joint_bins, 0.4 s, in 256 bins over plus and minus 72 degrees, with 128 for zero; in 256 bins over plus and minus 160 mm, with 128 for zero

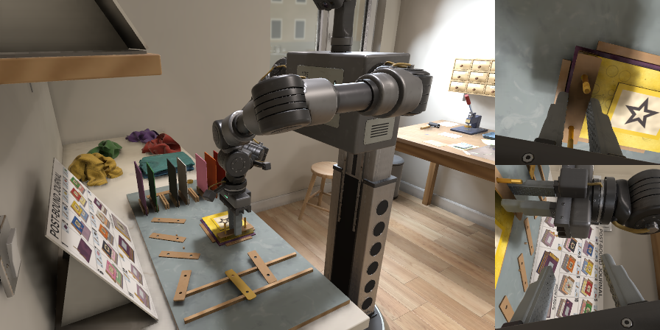R joints 32 38 -99 133 55 -25 88, 423 -53 974, 76 64 -4, -15 24 96, 54. L joints 93 6 -116 102 -65 -3 5, 457 65 866, 1 0 -100, 0 -100 0, 23. Torso joints 763. Base. Camera 790 785 1371, -43 -83 -36, -88 47 -1

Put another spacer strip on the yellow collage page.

128 128 128 128 128 128 128 125 126 128 127 126 129 127 127 0 128 128 128 128
